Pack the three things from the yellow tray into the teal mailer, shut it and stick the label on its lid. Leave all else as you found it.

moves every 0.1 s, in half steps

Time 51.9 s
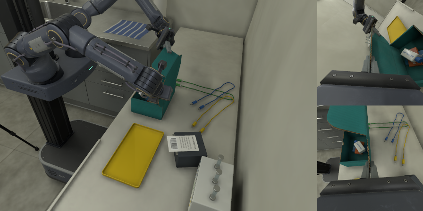C541 R509637421521575563595499468003e428572417 L517617476517519403465593512003e461565582

L494512503487500461500
L495512502487500461500
L496512503488500464500
L497510501488500464500
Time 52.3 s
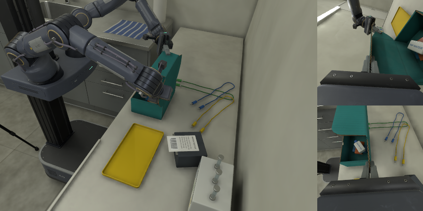C541 R509637422521575563595500468003e428572417 L517620477520505402491600503002e464578590

L497512501486500463500
L497512501488500464500e517566511
L498510499488500464500e515562506
L498510499488500464500e512558502
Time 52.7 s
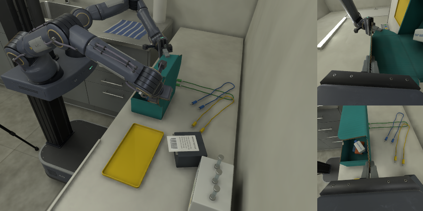C541 R509637421521575563595500468003e428572417 L517623477519492402515599495002e467592593

L500512500487500461500
L501510498487500461500
L501508498489500466500
L501506498490500472500
